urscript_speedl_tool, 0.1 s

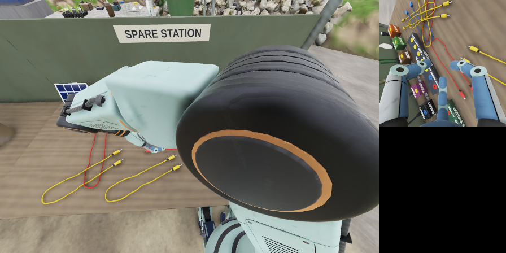R -93 414 244, 59 78 22, -73 63 -28, 41, tips 0 -34 147, 22 13 147, -22 13 147. Base. Head -3 54. Camera 581, 0 81 58, 100 0 0

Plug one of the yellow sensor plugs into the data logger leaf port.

speedl(in_tool([0.030, 0.236, 0.069, 0.40, -0.16, -0.19]), a=5)
rq_move(209)
set_thumb([0.000, 0.037, 0.000])
set_index([0.009, 0.013, 0.001])
set_middle([0.000, 0.000, 0.000])
set_base([0.000, 0.000, 0.00])
set_head([0.00, 0.00])
